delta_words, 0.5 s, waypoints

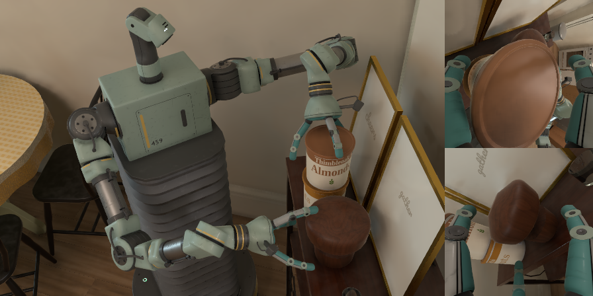R 120 954 721, 96 23 19, -22 97 -5, 142, tips 0 -82 147, 71 41 147, -71 41 147. L 196 851 887, 4 75 -66, 17 -66 -73, 142, tips 0 90 142, 77 -44 142, -77 -44 142. Camera 2049, -6 67 74, 100 8 0

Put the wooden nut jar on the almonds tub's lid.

R right 60 down 9 away 12 tipaway 0 close 6t500506500i494497500m506497500 L left 4 up 40 away 37 tipaway 0t500505496i506497496m495497496
